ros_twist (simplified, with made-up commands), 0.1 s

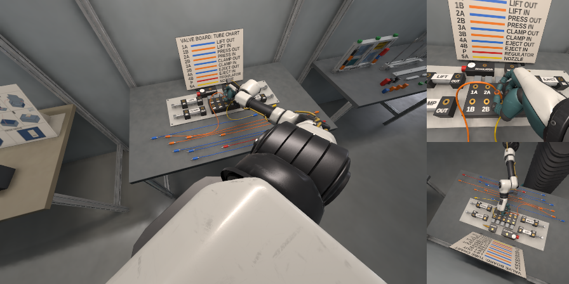R 455 -557 83, 39 34 -86, 67 -74 1, 3, tips 18 34 106, 20 58 108, 6 45 63, -10 43 56, -22 42 51. Base. Head -45 60. Camera 39 -54 695, 35 -35 -87, -71 -71 0

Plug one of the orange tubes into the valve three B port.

twist: {linear: {x: 0.001, y: 0.000, z: -0.013}, angular: {x: 0.05, y: 0.02, z: -0.06}}
gripper: {position: 0.000}
thumb: {thumb_x: 0.000, thumb_y: 0.000, thumb_z: 0.000}
index: {index_x: 0.000, index_y: 0.000, index_z: 0.000}
middle: {middle_x: 0.000, middle_y: 0.000, middle_z: 0.000}
ring: {ring_x: 0.000, ring_y: 0.000, ring_z: 0.000}
little: {little_x: 0.000, little_y: 0.000, little_z: 0.000}
cmd_vel: {linear: {x: 0.000, y: 0.000}, angular: {z: 0.00}}
head: {pan: 0.00, tilt: 0.00}
